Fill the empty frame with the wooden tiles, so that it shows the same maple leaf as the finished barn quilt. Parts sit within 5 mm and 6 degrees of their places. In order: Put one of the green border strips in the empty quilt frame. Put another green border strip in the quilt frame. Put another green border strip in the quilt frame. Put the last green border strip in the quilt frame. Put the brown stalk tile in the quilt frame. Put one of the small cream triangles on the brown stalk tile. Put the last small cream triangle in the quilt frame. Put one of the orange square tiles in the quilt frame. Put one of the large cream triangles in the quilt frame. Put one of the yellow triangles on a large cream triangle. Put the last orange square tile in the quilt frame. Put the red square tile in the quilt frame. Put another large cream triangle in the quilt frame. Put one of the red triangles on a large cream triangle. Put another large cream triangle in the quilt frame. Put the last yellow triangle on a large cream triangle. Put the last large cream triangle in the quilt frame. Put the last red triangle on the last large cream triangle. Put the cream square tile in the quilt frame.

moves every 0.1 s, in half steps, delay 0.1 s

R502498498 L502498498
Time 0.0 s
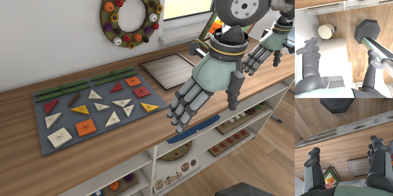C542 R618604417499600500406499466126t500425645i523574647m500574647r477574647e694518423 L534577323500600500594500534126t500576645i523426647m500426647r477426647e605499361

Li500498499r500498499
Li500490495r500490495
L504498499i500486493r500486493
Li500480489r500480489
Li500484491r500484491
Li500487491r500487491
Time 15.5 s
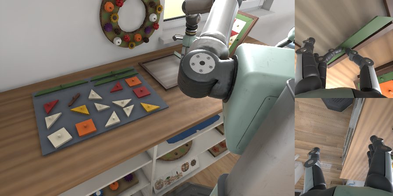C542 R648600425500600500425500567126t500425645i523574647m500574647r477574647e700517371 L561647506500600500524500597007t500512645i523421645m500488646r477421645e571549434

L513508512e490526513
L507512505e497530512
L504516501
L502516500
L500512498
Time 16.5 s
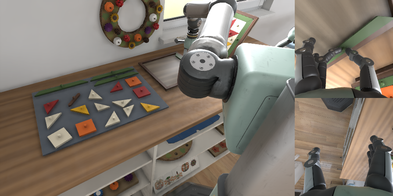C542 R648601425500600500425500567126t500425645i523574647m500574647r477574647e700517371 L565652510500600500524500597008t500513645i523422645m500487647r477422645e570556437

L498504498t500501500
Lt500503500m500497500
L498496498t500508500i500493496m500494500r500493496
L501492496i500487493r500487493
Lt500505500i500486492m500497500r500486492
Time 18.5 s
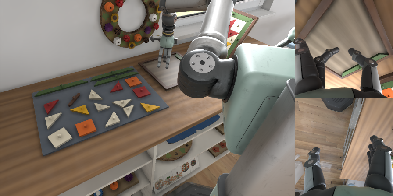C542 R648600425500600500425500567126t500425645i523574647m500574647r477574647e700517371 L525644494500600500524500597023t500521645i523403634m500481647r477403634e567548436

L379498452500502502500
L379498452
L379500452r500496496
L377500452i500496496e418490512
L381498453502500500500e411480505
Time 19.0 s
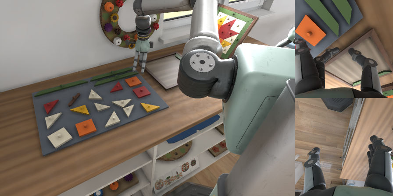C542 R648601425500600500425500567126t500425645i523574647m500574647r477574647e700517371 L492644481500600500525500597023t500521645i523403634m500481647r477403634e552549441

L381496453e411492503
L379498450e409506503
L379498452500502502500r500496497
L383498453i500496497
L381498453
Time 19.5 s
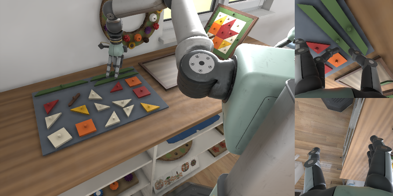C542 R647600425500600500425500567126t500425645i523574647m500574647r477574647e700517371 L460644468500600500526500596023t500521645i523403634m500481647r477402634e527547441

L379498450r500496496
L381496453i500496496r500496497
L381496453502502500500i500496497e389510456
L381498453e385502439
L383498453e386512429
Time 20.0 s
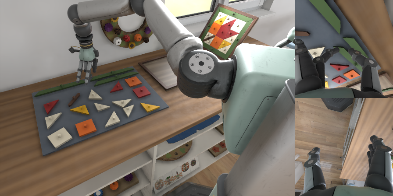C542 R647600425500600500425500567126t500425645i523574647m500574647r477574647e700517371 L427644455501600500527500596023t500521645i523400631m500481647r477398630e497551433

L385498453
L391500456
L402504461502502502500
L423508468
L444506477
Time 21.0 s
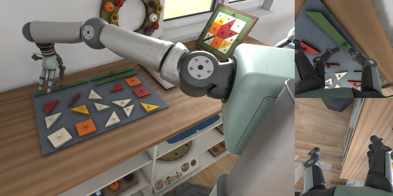C542 R648601425500600500425500567126t500425645i523574647m500574647r477574647e700517371 L392647441500600500528500596023t500521645i523397629m500481647r477397629e460568400

hold
L502496496
hold
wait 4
L506498497
hold
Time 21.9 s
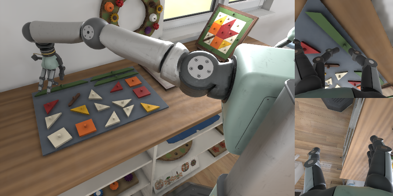C542 R647600425500600500425500567126t500425645i523574647m500574647r477574647e700517371 L392647441500600500528500596023t500521645i523397629m500481647r477397629e460568400

L504496497
hold
hold
hold
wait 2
L504506497
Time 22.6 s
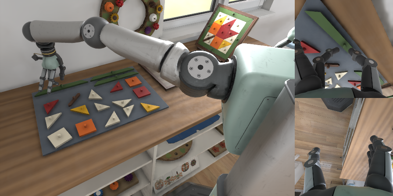C542 R647600425500600500425500567126t500425645i523574647m500574647r477574647e700517371 L392647441500600500528500596023t500521645i523397629m500481647r477397629e460567400

L504516499
L502524498
L501526496
L502518496
L502510498t500498500m500502500
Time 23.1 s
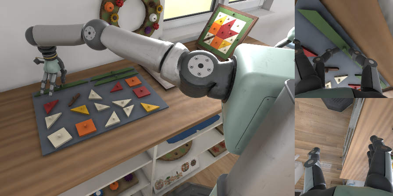C542 R647600425500600500425500567126t500425645i523574647m500574647r477574647e700517371 L392653441500600500528500596023t500521645i523397629m500481647r477397629e460569401

L504504499t500494500m500505500
L502502496m500505500
Lt500494500m500505500
Lt500494500m500505500
Lt500499500m500505500
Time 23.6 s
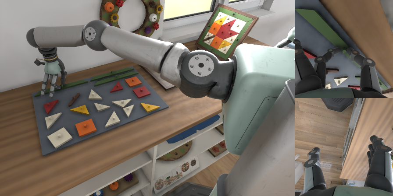C542 R647600425500600500425500567126t500425645i523574647m500574647r477574647e700517371 L392654442500600500528500596013t500516645i523397629m500485647r477397629e460570401

Lm500505500
Lt500498499m500502499
Lt500493498i500502502m500506498r500502502
Lt500490496i500506505m500509495r500506505
Lt500489496m500512495
Li500506505r500506505
Li500506505m500512495r500506505
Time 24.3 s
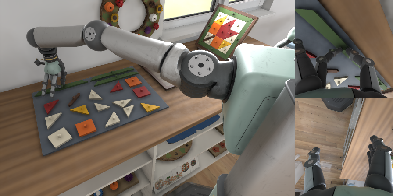C542 R647601425500600500425500567126t500425645i523574647m500574647r477574647e700517371 L392654442500600500528500596007t500514645i523401633m500489646r477401633e460570401

L502496496i500506505r500506505
L502486496i500507505r500507505
L504474497
L514460502500502502500
L528452505500508502500i500504502r500504502
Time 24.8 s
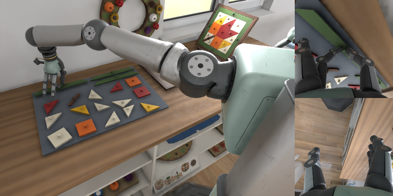C542 R647600425500600500425500567126t500425645i523574647m500574647r477574647e700517371 L392652441500600500528500596007t500513645i523410639m500489646r477410639e460569401

L559460513500520500500
L590474521500530498500i500504503r500504503e587442594
L613486530500538500500i500505503r500505503e615440607
L627492534500542500500e625452596
L627498530498544500500i500499499r500499499e621464576
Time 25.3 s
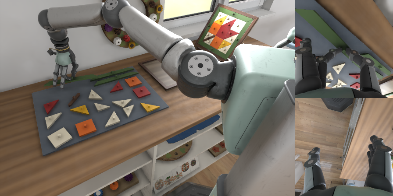C542 R647600425500600500425500567126t500425645i523574647m500574647r477574647e700517371 L410643447500600501548499588007t500513645i523414642m500489646r477414642e479555421

L627500530498544500500i500499499r500499499e615474561
L625500530498544500500i500500499r500500499
L627498532500544500500
L629498534500544498500i500503502r500503502e613494530
L627496534498544498500i500505502r500505502e603480513
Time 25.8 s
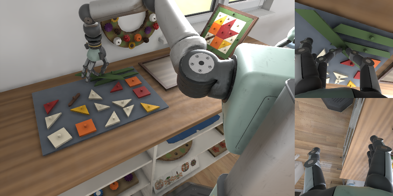C542 R647600425500600500425500567126t500425645i523574647m500574647r477574647e700517371 L444644457499600501579500561007t500513645i523417643m500489646r477417643e512549438

L625496534500544500500e604482507
L625496532500542500500i500502501r500502501e606492503
L627498532500542500500i500501500r500501500
L625498534500544500500
L627500534500546498500
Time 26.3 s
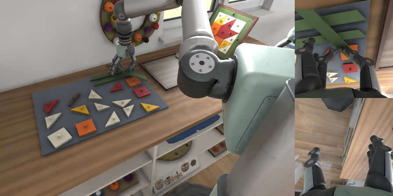C542 R647601425500600500425500567126t500425645i523574647m500574647r477574647e700517371 L477643468499600500597501525007t500513645i523421645m500489646r477421645e542546441

L621500531500542498500
L615506531500540498500e571498479
L605512527500536500500e557490477
L582516522500528500500e540498485
L559518515500520500500
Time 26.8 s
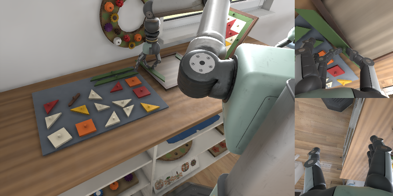C542 R648600425500600500425500567126t500425645i523574647m500574647r477574647e700517371 L509645477500600500599500486007t500513645i523423645m500489646r477423645e564546436

L533518508500512498500
L514510504500506498500
L502502500
hold
L501498496
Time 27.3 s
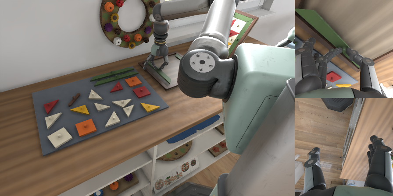C542 R648601425500600500425500567126t500425645i523574647m500574647r477574647e700517371 L518649480500600500597500475007t500513645i523423645m500489646r477423645e569548435

hold
hold
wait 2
L498498498
L496498499
hold
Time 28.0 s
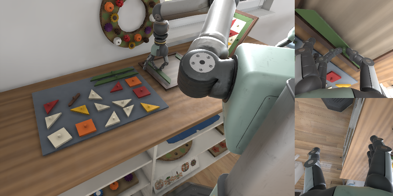C542 R648600425500600500425500567126t500425645i523574647m500574647r477574647e700517371 L518649480500600500597500475007t500513645i523423645m500489646r477423645e569548435

L498500498
hold
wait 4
L502498498
L508498501
L514498504
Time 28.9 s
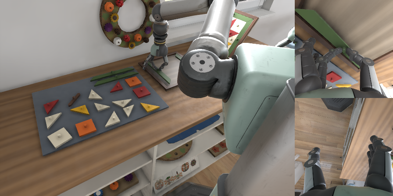C542 R648601425500600500425500567126t500425645i523574647m500574647r477574647e700517371 L517649480500600500597500475007t500513645i523423645m500489646r477423645e568548435

L515498506
L512498503
L506500501
hold
L500498498
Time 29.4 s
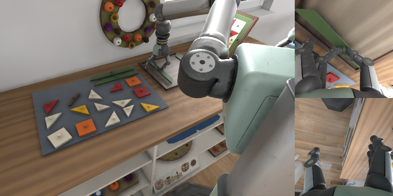C542 R648601425500600500425500567126t500425645i523574647m500574647r477574647e700517371 L520649482500600500597500475007t500513645i523423645m500489646r477423645e570549435

hold
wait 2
L493498495
L483500490
L475500487
L475500487
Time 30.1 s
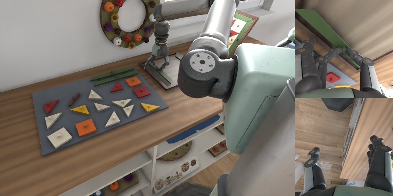C542 R648601425500600500425500567126t500425645i523574647m500574647r477574647e700517371 L518650481500600500597500475007t500513645i523423645m500489646r477423645e569549435

L479500487
L485500490
L493504495
L498508498
L500506498
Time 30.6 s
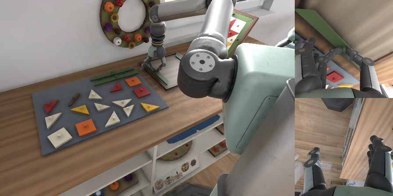C542 R648600425500600500425500567126t500425645i523574647m500574647r477574647e700517371 L514651479500600500597500475007t500513645i523423645m500489646r477423645e567549436

L498504498t500494498m500510496
L497504496t500498499m500503499
L497504496t500501500m500499500
L499506496
L499508496t500501500m500499500
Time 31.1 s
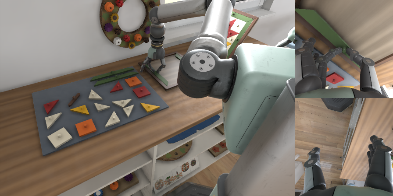C542 R648601425500600500425500567126t500425645i523574647m500574647r477574647e700517371 L514652478500600500597500475009t500515645i523423645m500488647r477423645e567551437

Lm500499500
Lt500503500i500498499m500497500r500498499
L500496498t500506500i500491495m500494500r500491495
L500494498t500507500i500486493r500486493
Lt500505500i500482489r500482489
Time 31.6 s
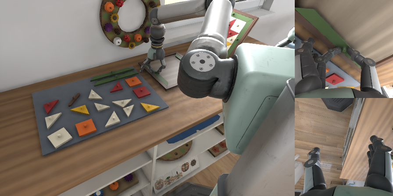C542 R648601425500600500425500567126t500425645i523574647m500574647r477574647e700517371 L514653478500600500597500475017t500518645i523419643m500484646r477419643e567551437

L500496498t500502500i500485491r500485491
Li500489492r500489492
Li500493494r500493494
L500496498t500499500
L500486498i500496496r500496496
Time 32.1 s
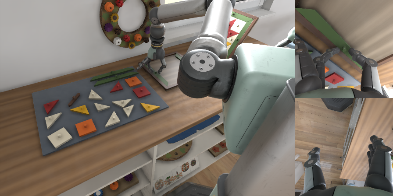C542 R648601425500600500425500567126t500425645i523574647m500574647r477574647e700517371 L514653478500600500597500475023t500522645i523401632m500481647r477401632e567551437

L498474498i500496496r500496496
L491458495i500496496r500496496e495474491
L479450491e487470492
L450460482e471478502
L421474472e454488512
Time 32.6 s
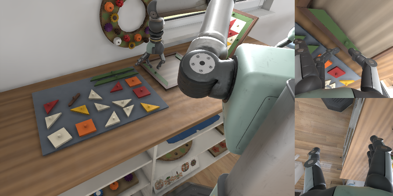C542 R648601425500600500425500567126t500425645i523574647m500574647r477574647e700517371 L510644477500600500597500475022t500521645i523402633m500481647r477402633e566546435

L398488465500498500500e437496518
L388496460i500496496r500496496e425502521
L384500459e419506520
L382498459e411508517
L384498457502500502500e410506511
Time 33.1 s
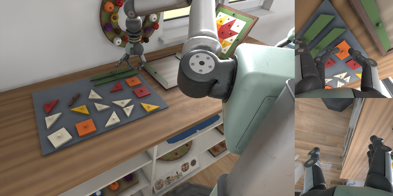C542 R647600425500600500425500567126t500425645i523574647m500574647r477574647e700517371 L482642467500600500597500476022t500521645i523402634m500481647r477402634e548544439

L386498457i500496496r500496496
L386498457
L384498457500498500500
L386498459e392496478
L388500460e391490468
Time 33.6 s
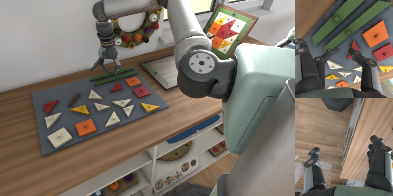C542 R647601425500600500425500567126t500425645i523574647m500574647r477574647e700517371 L451642455500600500597500476022t500521645i523403634m500481647r477403634e522547440

L398502461i500496497r500496497e405504470
L408504464502500502500e417514471
L427506473
L450506480i500496496r500496496
L471504488
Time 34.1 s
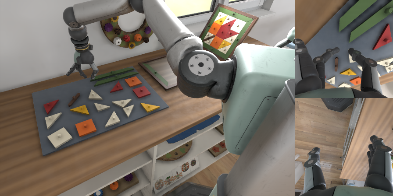C542 R647600425500600500425500567126t500425645i523574647m500574647r477574647e700517371 L427644447500600500597500477022t500521645i523400632m500481647r477400632e497547431

L487502494i500496497r500496497
hold
hold
Li500499499r500499499
L501498496
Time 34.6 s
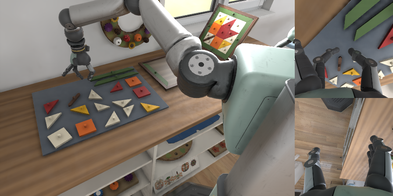C542 R647601425500600500425500567126t500425645i523574647m500574647r477574647e700517371 L424644446500600500597500477022t500521645i523397629m500481647r477397629e493549430

hold
hold
hold
L504498497
hold
hold
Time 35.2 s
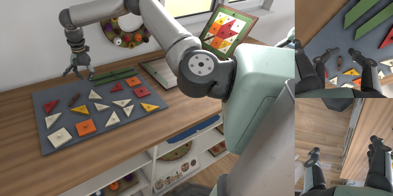C542 R647600425500600500425500567126t500425645i523574647m500574647r477574647e700517371 L424644445500600500597500477022t500521645i523398629m500481647r477398629e493549430

hold
B502496500
B506485500
B512470501
B516460501
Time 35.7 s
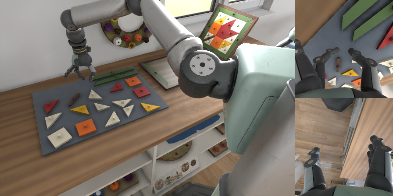C542 R650600425501600500425501567126t500425645i523574647m500574647r477574647e703517371 L427645446500600500597500477022t500521645i523398629m500481647r477398629e496549430

B517457501
B514466500
B508480500
B506493500
B513495500
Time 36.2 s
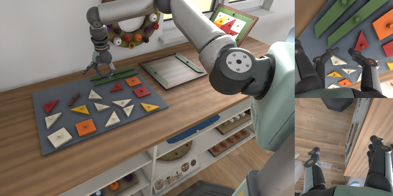C542 R672601429499600500425500567126t500425645i523574647m500574647r477574647e722517374 L448643449499600500597501477022t500521645i523398629m500481647r477398629e515549433

B527489500
B537482500
B540480499
B533482499
B519489500
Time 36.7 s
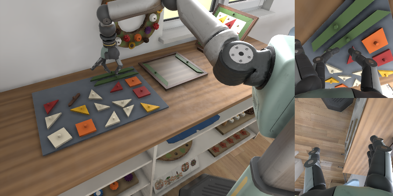C542 R682601443500600499425500567126t500425645i523574647m500574647r477574647e732517387 L458644464499600500597501477022t500521645i523398629m500481647r477398629e526549446

L486502484
hold
hold
hold
hold
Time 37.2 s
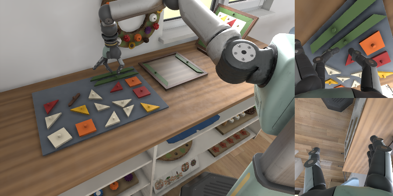C542 R681600443501600500425500566126t500425645i523574647m500574647r477574647e735517390 L458645463500600501597500477022t500521645i523398629m500481647r477398629e528549449

hold
hold
hold
hold
hold
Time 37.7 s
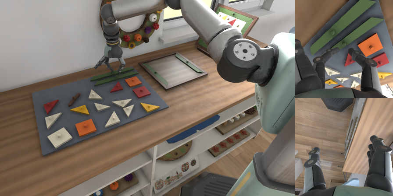C542 R683600444500600500425500566126t500425645i523574647m500574647r477574647e736517391 L459644465500600500597500477022t500521645i523398629m500481647r477398629e529549449

L504512501
L502528500
L500532498
L501528496
L502520496
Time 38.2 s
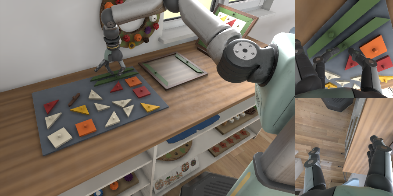C542 R683601445500600500425500567126t500425645i523574647m500574647r477574647e736517391 L459650465500600500597500477022t500521645i523398629m500481647r477398629e528552450

L502512496t500498500m500502500
L502506498t500494500m500505500
hold
L500500498t500494500m500505500
Lt500494500m500505500
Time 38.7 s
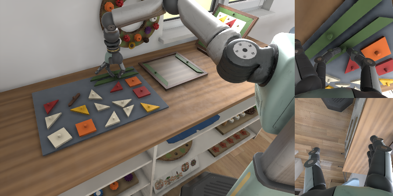C542 R683600445500600500425500566126t500425645i523574647m500574647r477574647e736517391 L459653465500600500597500477013t500516645i523398629m500485647r477398629e527554450

Lt500494500m500505500
Lt500499500m500505500
Lt500497498m500504498
Lt500494497i500504503m500509496r500504503
Lt500490496i500506505m500513494r500506505
Li500506505r500506505
Li500506505r500506505
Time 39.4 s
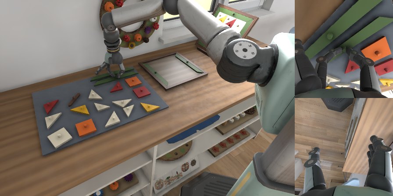C542 R683600445500600500425500566126t500425645i523574647m500574647r477574647e736517391 L459653465500600500597500477007t500514645i523401632m500489646r477401632e527554450

Lt500492497i500506505m500511496r500506505
Lt500495498i500507505m500507497r500507505
Lt500496499m500505498
Li500501501r500501501
Li500501500m500506498r500501500
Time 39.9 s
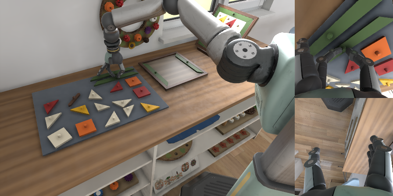C542 R683600445500600500425500566126t500425645i523574647m500574647r477574647e736517391 L459653465500600500597500477007t500513645i523410639m500488647r477410639e527554450

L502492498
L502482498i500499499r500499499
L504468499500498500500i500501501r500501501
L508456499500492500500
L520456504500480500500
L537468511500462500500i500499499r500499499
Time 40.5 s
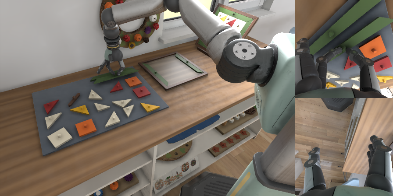C542 R683600445500600500425500566126t500425645i523574647m500574647r477574647e736517391 L460648465500600500598500479008t500513645i523410639m500488647r477410639e529551450

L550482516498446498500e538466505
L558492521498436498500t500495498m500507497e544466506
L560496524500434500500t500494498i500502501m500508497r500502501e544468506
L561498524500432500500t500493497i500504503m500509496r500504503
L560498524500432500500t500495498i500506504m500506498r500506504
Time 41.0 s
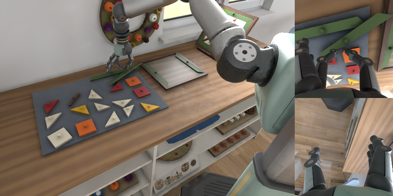C542 R683600445500600500425500567126t500425645i523574647m500574647r477574647e736517391 L472644470500600500596500529000t500510644i523410639m500493645r477410639e539542452

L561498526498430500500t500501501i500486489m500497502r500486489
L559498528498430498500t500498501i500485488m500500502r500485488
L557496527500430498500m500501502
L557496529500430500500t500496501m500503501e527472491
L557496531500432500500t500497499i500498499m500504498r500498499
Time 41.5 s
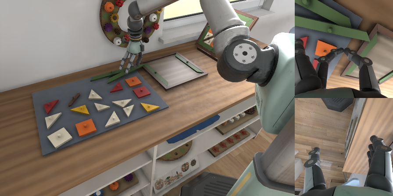C542 R683601445500600500425500566126t500425645i523574647m500574647r477574647e735517391 L488644478500600500559500581000t500509645i523400631m500493646r477400631e550535452

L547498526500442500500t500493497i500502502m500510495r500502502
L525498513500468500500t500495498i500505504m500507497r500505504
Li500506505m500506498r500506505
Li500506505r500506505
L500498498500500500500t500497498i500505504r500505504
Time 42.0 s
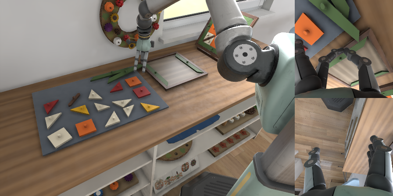C542 R683601445500600500425500566126t500425645i523574647m500574647r477574647e735517391 L497644484500600500523500597000t500507645i523402633m500494647r477402633e554530450

L499496496500502500500t500499498i500503502m500503498r500503502
L497496494500508500500t500506499i500498498m500496499r500498498
L483496488500520502500t500512500i500493494m500488500r500493494
L467496478501538504500t500513500i500492493m500487500r500492493
L453496470501552504500i500494495m500489501r500494495
